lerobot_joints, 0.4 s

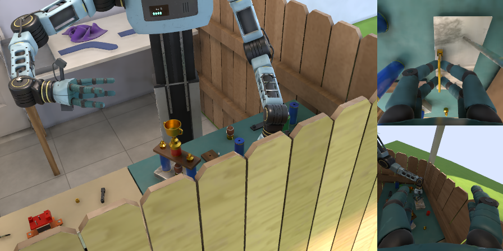R joints 65 65 -73 76 -10 70 153, 541 -226 497, 16 98 -7, 93 -12 35, 112, tips 19 -66 131, 19 66 131, -19 66 131, -19 -66 131. L joints 19 16 -15 63 28 -76 -157, 484 254 64, 3 -14 -99, 95 32 -1, 0, tips 19 6 130, 19 -7 131, -19 -7 130, -19 6 130. Torso joints 901. Base. Camera 1414 -75 1035, -78 6 -62, 14 99 -8
{"right_j1.pos": 65.4, "right_j2.pos": 64.5, "right_j3.pos": -72.7, "right_j4.pos": 76.3, "right_j5.pos": -10.4, "right_j6.pos": 69.7, "right_j7.pos": 153.0, "right_grip.pos": 100, "right_thumb_x.pos": 18.6, "right_thumb_y.pos": -65.8, "right_thumb_z.pos": 131.2, "right_index_x.pos": 18.6, "right_index_y.pos": 65.7, "right_index_z.pos": 131.2, "right_middle_x.pos": -18.6, "right_middle_y.pos": 65.7, "right_middle_z.pos": 131.2, "right_ring_x.pos": -18.6, "right_ring_y.pos": -65.7, "right_ring_z.pos": 131.2, "left_j1.pos": 18.7, "left_j2.pos": 16.0, "left_j3.pos": -15.0, "left_j4.pos": 63.5, "left_j5.pos": 27.7, "left_j6.pos": -76.3, "left_j7.pos": -157.2, "left_grip.pos": 0, "left_thumb_x.pos": 18.6, "left_thumb_y.pos": 5.7, "left_thumb_z.pos": 129.6, "left_index_x.pos": 18.6, "left_index_y.pos": -7.3, "left_index_z.pos": 130.9, "left_middle_x.pos": -18.6, "left_middle_y.pos": -7.0, "left_middle_z.pos": 130.5, "left_ring_x.pos": -18.6, "left_ring_y.pos": 6.1, "left_ring_z.pos": 129.9, "t1.pos": 900.9, "forward.pos": 0.0, "left.pos": 0.0, "turn_left.pos": 0.0}

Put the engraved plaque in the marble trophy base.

{"right_j1.pos": 65.4, "right_j2.pos": 64.4, "right_j3.pos": -72.7, "right_j4.pos": 76.1, "right_j5.pos": -10.5, "right_j6.pos": 69.8, "right_j7.pos": 153.0, "right_grip.pos": 100, "right_thumb_x.pos": 18.6, "right_thumb_y.pos": -65.8, "right_thumb_z.pos": 131.2, "right_index_x.pos": 18.6, "right_index_y.pos": 65.7, "right_index_z.pos": 131.2, "right_middle_x.pos": -18.6, "right_middle_y.pos": 65.7, "right_middle_z.pos": 131.2, "right_ring_x.pos": -18.6, "right_ring_y.pos": -65.7, "right_ring_z.pos": 131.2, "left_j1.pos": 19.6, "left_j2.pos": 15.7, "left_j3.pos": -15.0, "left_j4.pos": 61.5, "left_j5.pos": 28.0, "left_j6.pos": -75.3, "left_j7.pos": -157.9, "left_grip.pos": 0, "left_thumb_x.pos": 18.6, "left_thumb_y.pos": -19.2, "left_thumb_z.pos": 113.4, "left_index_x.pos": 18.6, "left_index_y.pos": 30.9, "left_index_z.pos": 101.6, "left_middle_x.pos": -18.6, "left_middle_y.pos": 30.0, "left_middle_z.pos": 101.7, "left_ring_x.pos": -18.6, "left_ring_y.pos": -27.9, "left_ring_z.pos": 103.2, "t1.pos": 900.9, "forward.pos": -0.1, "left.pos": 0.1, "turn_left.pos": 0.0}
